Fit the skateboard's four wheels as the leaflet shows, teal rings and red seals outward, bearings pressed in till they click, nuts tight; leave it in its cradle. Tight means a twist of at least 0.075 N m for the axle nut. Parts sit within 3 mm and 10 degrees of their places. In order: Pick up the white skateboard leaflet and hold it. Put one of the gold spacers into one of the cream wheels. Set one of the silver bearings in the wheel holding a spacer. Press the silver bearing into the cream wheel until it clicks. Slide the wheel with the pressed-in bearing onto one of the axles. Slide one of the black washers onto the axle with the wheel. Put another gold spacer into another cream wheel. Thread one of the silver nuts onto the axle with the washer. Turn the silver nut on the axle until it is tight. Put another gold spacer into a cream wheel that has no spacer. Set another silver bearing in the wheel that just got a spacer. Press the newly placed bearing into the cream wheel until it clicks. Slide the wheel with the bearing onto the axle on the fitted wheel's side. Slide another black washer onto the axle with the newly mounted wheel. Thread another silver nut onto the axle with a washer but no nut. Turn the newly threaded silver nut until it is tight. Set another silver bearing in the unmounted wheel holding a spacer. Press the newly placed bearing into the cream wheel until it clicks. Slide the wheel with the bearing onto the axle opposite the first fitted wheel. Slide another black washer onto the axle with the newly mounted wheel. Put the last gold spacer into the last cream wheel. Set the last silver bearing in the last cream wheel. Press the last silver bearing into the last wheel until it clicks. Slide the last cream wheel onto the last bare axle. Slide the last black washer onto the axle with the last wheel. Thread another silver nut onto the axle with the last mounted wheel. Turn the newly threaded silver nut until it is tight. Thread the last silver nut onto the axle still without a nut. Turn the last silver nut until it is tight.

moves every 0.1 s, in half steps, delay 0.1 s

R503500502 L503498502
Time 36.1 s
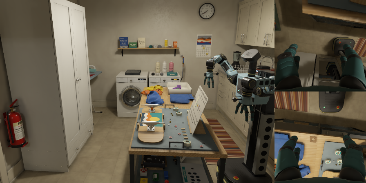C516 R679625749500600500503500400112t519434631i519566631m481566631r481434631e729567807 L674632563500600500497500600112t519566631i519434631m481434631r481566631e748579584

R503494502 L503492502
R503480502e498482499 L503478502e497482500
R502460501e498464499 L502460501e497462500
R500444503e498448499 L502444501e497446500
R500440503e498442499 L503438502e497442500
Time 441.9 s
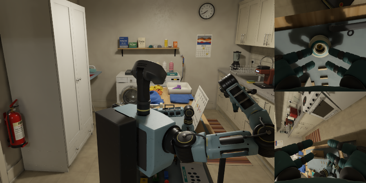C516 R635590502562561550478574436030t519477609i519523609m481523609r481477609e608591407 L583680566500600500403500524032t519525609i519476608m481480609r481520609e506631572

Lt500493497i500510497m500509495r500491495
Lt500496498i500504499m500503498r500497498
Lt500500502i500498503m500495503r500505503
Lm500493504r500507504
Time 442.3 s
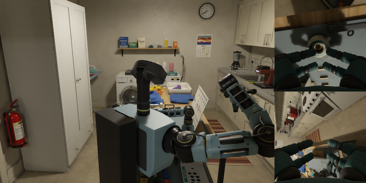C516 R635590502562561549478574436030t519477609i519523609m481523609r481477609e608591407 L583680566500600500403500524020t519519607i519483606m481486606r481514606e507631572

Lt500501503
L497498500r500503501
L497496500i500498501
L497486500t500502502
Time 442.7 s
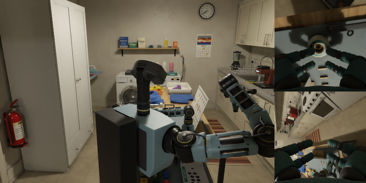C516 R635590502562561550478574436030t519477609i519523609m481523609r481477609e608591407 L583679566500600500403500524022t519519609i519481609m481480609r481520609e507631572

L497476500
L498468499t500501500
L497468498t500500499
L497476498t500499499
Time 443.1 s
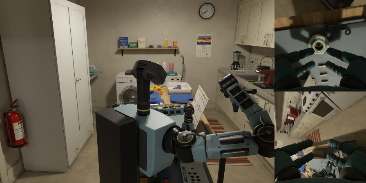C516 R635590502562561549478574436030t519477609i519523609m481523609r481477609e608591407 L583675566500600500403500524025t519521610i519480609m481480609r481520609e507629573

hold
hold
hold
hold
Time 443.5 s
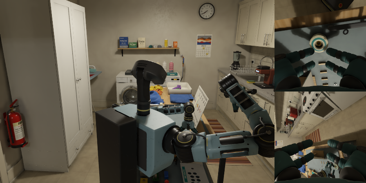C516 R635590502562561549478574436030t519477609i519523609m481523609r481477609e608591407 L583674566500600500403500524024t519520610i519480609m481480609r481520609e507629573

hold
hold
hold
hold
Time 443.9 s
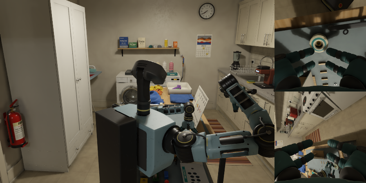C516 R635590502562561550478574436030t519477609i519523609m481523609r481477609e608591407 L583674566500600500403500524024t519520610i519480609m481480609r481520609e507629573

hold
L486504499
L476510500499500502500
L473518500
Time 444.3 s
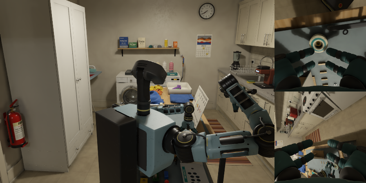C516 R635590502562561550478574436030t519477609i519523609m481523609r481477609e608591407 L582674566500600500403500524024t519520610i519480609m481480609r481520609e507629573

L478522499
L488522499
L494520498
L497516500
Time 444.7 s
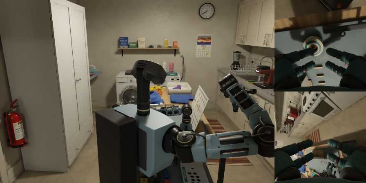C516 R635590502562561549478574436030t519477609i519523609m481523609r481477609e608591407 L579678566500600500403500524024t519520610i519480609m481480609r481520609e504631574

L497514500
L497512500
L497510500
hold
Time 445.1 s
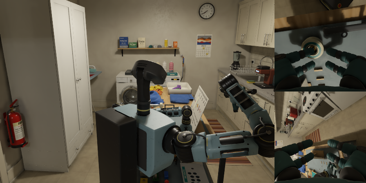C516 R635590502562561550478574436030t519477609i519523609m481523609r481477609e608591407 L579680566500600499403500524024t519520610i519480609m481480609r481520609e503632574

L498504503
hold
L496504505
L496502505
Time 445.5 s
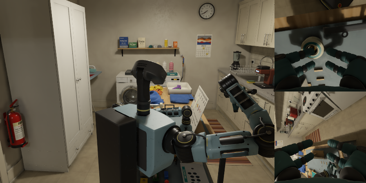C516 R635590502562561550478574436030t519477609i519523609m481523609r481477609e608591407 L579680567500600499403500524023t519520610i519481608m481480609r481520609e503632574

L498502506i500499502
L498502506
L498502506i500498503
L498502506
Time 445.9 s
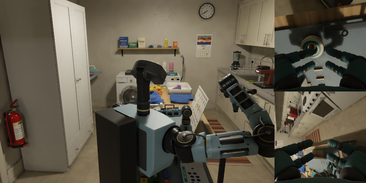C516 R635590502562561550478574436030t519477609i519523609m481523609r481477609e608591407 L580680567500600499403500524023t519520610i519481608m481480609r481520609e503632574

hold
hold
L497502500i500497504
L497496498
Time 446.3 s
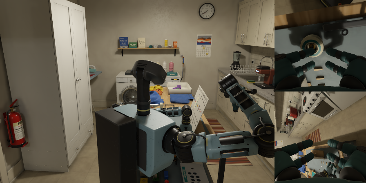C516 R635590502562561550478574436030t519477609i519523609m481523609r481477609e608591407 L580680568500600499403500524023t519520610i519481608m481480609r481520609e503632574

L498488499
L502474497
L511462495i500497502
L519460491i500500499
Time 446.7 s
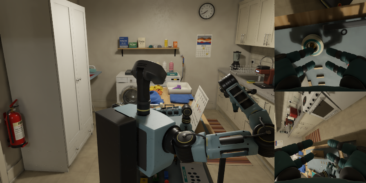C516 R635590502562561549478574436030t519477609i519523609m481523609r481477609e608591407 L580677567500600500403500524026t519520610i519478612m481480609r481520609e504630574

L525468489i500501498
L521480491
Li500501498
hold
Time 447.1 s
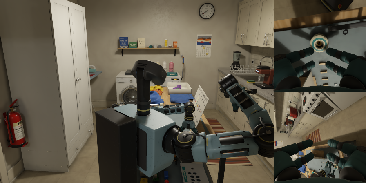C516 R635590502562561549478574436030t519477609i519523609m481523609r481477609e608591407 L584673566499600499403499524025t519520610i519479610m481480609r481520609e508628572

hold
hold
hold
L496500499
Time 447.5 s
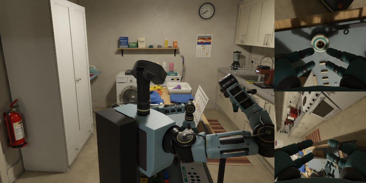C516 R635590502562561550478574436030t519477609i519523609m481523609r481477609e608591407 L584673566499600500403500524024t519520610i519480609m481480609r481520609e508628572

L484504501501500498500
L472512502
L469520502
L474526501
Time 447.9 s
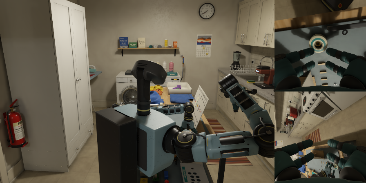C516 R635590502562561550478574436030t519477609i519523609m481523609r481477609e608591407 L582674566500600500403500524024t519520610i519480609m481480609r481520609e507629573

L484524501
L493522500500500500500
L497518500
L498514499
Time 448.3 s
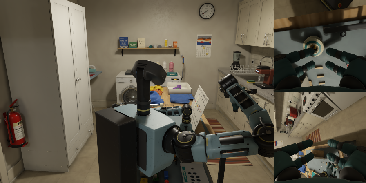C516 R635590502562561549478574436030t519477609i519523609m481523609r481477609e608591407 L580679566500600500403500524024t519520610i519480609m481480609r481520609e503632574

L498512499
L497510498
L497506500
L496504502
